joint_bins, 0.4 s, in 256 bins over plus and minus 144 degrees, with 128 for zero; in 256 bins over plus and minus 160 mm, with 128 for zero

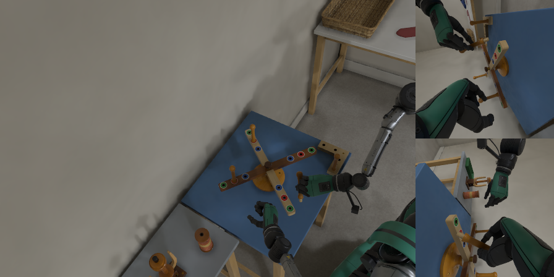R joints 115 8 -114 118 15 -61 62, 448 162 171, 76 2 -65, 22 93 29, 4, tips 15 33 124, 16 58 125, 7 45 63, -10 42 56, -22 41 51. L joints 60 108 -69 127 -38 7 55, 489 366 180, 84 22 -50, -25 97 -1, 19, tips 15 -23 124, 15 -71 126, 6 -43 74, -10 -40 66, -21 -39 59. Torso joints 230. Base. Camera 62 711 1401, 53 -29 -80, -63 -76 -15

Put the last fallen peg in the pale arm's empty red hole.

127 127 128 125 121 132 118 0 128 128 128 128 128 128 128 128 128 128 128 128 128 128 128 128 128 128 128 128 128 128 50 128 128 128 128 128 128 128 128 128 128 128 128 128 128 128 127 128 128 128
